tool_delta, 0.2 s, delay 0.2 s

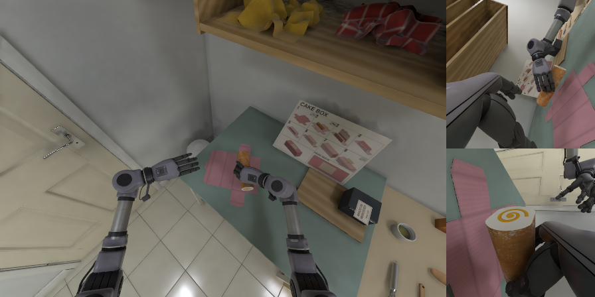R 112 702 319, -3 65 76, -100 0 -4, 52, tips 14 13 125, 23 79 126, 5 81 126, -13 75 122, -37 87 110. L -162 596 279, 44 69 57, -86 51 5, 96, tips 15 12 123, 26 -105 124, 5 -106 125, -16 -106 122, -40 -102 103. Base. Head 0 57. Camera 786, 0 84 54, 100 0 0

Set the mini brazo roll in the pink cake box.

R488510505520500517485t500517498i499491499m500494499r500498500l500501500 L500500500t500500500i500500500m500500500 B500500500 E500500
